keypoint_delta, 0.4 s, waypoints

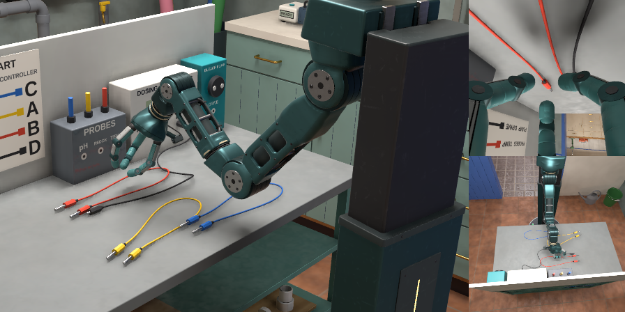R -234 770 1733, -51 82 -26, 11 -23 -97, 31, tips 0 -24 152, 20 12 152, -20 12 152. Base. Camera 849, 2 39 92, 100 -4 0

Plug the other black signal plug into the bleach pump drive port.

R448523448519500447543496464t500501500i501500500m500500500 B500500500
